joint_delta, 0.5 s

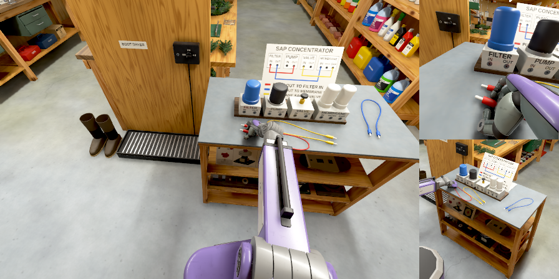R joints 22 80 15 29 -41 2, 657 -134 858, 24 43 -87, 88 -48 0, 10, tips 17 27 104, 18 68 105, 6 36 87, -9 31 78, -19 32 70. Torso joints 607. Base. Camera 32 158 1583, 64 -11 -76, -16 -99 0

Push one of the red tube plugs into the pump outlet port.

R501497502511498490499t500502500i500499500m500501501r500500500l501500500 B500500500
